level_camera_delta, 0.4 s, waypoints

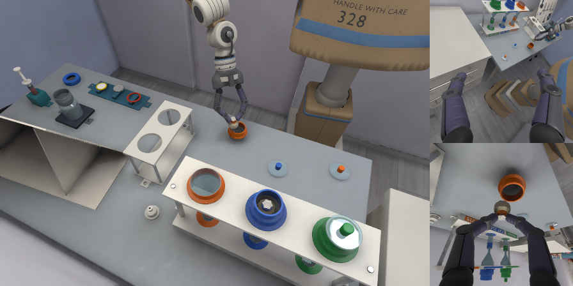R 46 579 527, 15 87 -47, 95 0 30, 13, tips 0 -14 146, 0 15 146. L 711 329 413, -76 61 -20, -50 -36 79, 126, tips 0 75 146, 0 -74 147. Base. Camera 688, -1 80 59, 100 2 0

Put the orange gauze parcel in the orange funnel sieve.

R516514516500484500488t500504499i500495498 L500500499500500500500 B500499500
